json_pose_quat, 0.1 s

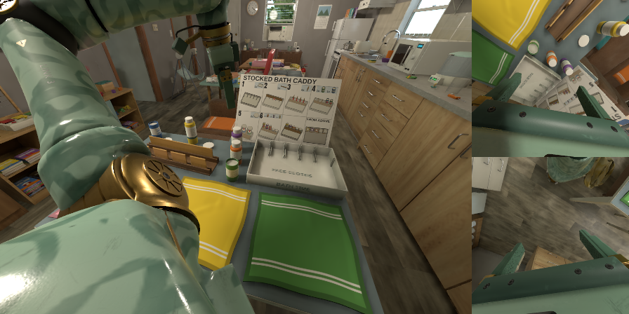R 400 -286 238, 0 0 -100, 0 100 0, 110. L 341 508 287, 19 8 -98, 25 96 13, 110. Base. Head 62 38. Camera 142 76 432, 37 70 -61, 88 -47 0
{"right": {"position": [0.400, -0.286, 0.238], "rotation": [0.001, 0.000, -1.000, -0.001], "gripper": 0.110}, "left": {"position": [0.341, 0.508, 0.287], "rotation": [0.092, 0.131, 0.986, 0.054], "gripper": 0.110}, "base": [0.000, 0.000, 0.000], "head": [1.084, 0.662]}

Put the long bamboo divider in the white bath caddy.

{"right": {"rotation": [0.000, 0.000, -1.000, 0.000]}, "left": {"position": [0.306, 0.599, 0.278], "rotation": [0.075, 0.195, 0.974, 0.083]}, "head": [1.083, 0.662]}
